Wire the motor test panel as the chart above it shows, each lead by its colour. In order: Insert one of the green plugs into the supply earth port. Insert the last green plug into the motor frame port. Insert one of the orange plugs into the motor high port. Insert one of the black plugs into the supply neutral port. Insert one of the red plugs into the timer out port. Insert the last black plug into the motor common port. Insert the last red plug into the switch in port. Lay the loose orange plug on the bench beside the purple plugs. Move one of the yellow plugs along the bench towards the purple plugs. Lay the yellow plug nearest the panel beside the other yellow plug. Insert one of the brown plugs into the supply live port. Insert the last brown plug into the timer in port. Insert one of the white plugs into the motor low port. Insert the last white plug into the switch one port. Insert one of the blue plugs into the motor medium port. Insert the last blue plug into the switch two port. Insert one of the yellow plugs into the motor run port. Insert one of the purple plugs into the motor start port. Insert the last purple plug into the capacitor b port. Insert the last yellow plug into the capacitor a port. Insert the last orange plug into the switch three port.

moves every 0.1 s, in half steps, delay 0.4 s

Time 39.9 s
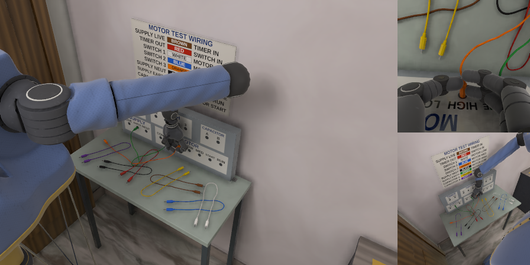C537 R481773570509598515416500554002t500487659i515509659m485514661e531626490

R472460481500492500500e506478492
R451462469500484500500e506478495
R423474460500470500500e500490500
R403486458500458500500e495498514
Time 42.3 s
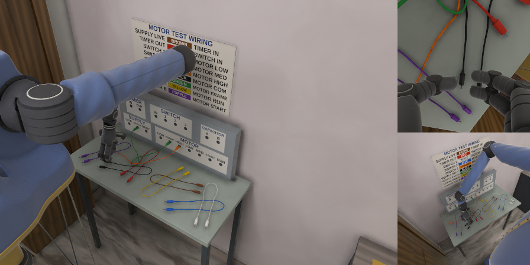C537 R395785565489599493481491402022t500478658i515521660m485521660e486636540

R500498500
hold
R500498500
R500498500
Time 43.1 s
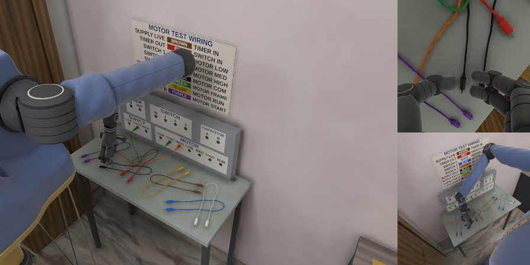C537 R395787566489599493481491402022t500478658i515521660m485521660e486637540

R492512497501502498500
R489524495501504498500
R491528496
R497524498
R498512499
hold
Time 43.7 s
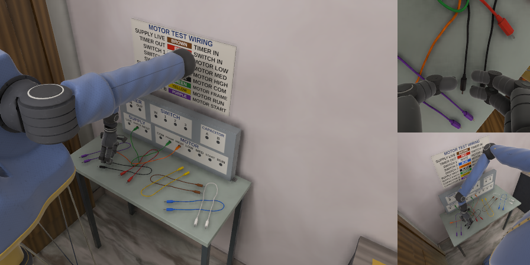C537 R395788565489599493480491402022t500478658i515521660m485521660e485638540

Rt500505501i500495500m500495500
hold
Ri500495500m500495500
Rt500503501i500495500m500495500
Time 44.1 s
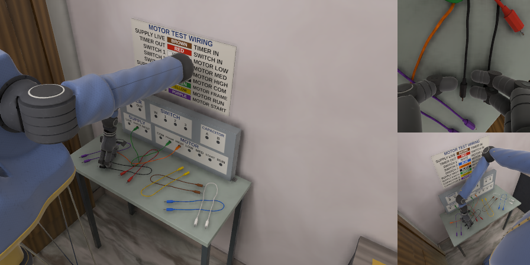C537 R394793565489599494479492403021t500478658i515521660m485521660e484642540

Ri500495500m500495500
R498502499t500503500i500495500m500495500
Rt500504500i500495500m500499500
Rt500499500i500495500m500501500
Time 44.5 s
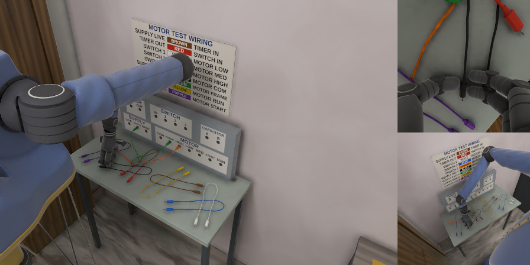C537 R394793565489599494479492403012t500483658i515517660m485517660e484642540

Ri500494500
hold
Ri500495500
Rt500501500i500499500
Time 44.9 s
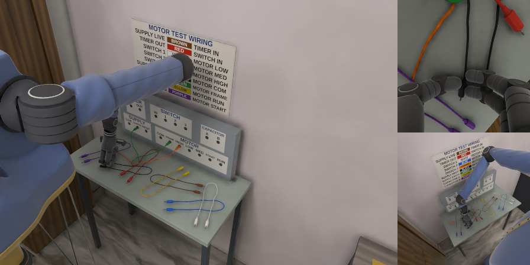C537 R394793565489599494479491403005t500485659i515511661m485513660e484642540

Rt500504498i500498498m500498499
hold
R498496499i500498499
R498488499m500497499
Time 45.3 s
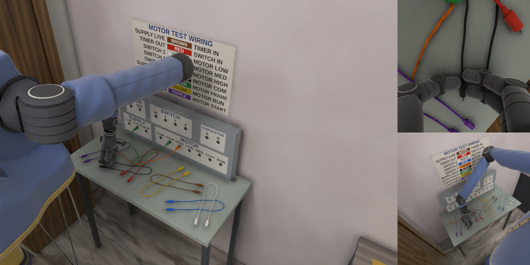C537 R394793565489599494479491403004t500483659i515506660m485514660e484642540

R497476498t500504499i500497499
R497464498t500504498i500497498m500496498
R498460499t500505498i500496498m500495498e508472498
R498464499e504474501
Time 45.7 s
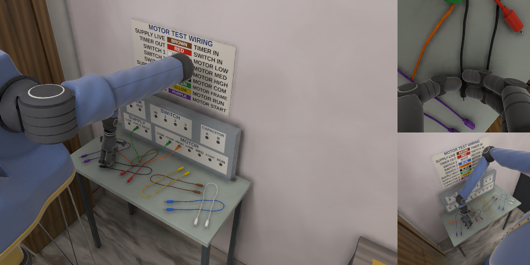C537 R395793565489599493479491403003t500485658i515507660m485514660e485642540

R497476501t500506498i500495498e506482499
R497488501t500506497i500495497m500494497e504496498
Rt500507497m500493497
Rt500507496i500494497
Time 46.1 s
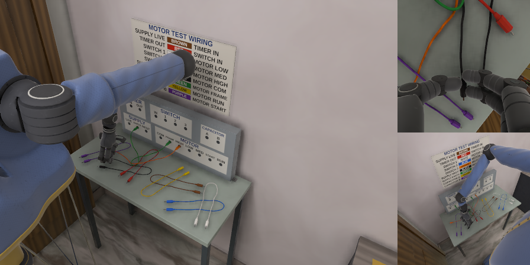C537 R395786565489599494479492403002t500486658i515506660m485514660e486636540

Rt500508496m500492497
R497498498t500508495i500493496m500492496
Rt500509495m500491496
R494498498i500492495m500491495
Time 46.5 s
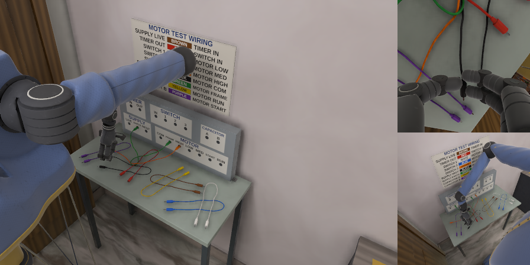C537 R395784565489599494479492403002t500486658i515506660m485514660e486635539

R494498498t500510494m500490495
hold
R497498498t500511494i500492495
hold
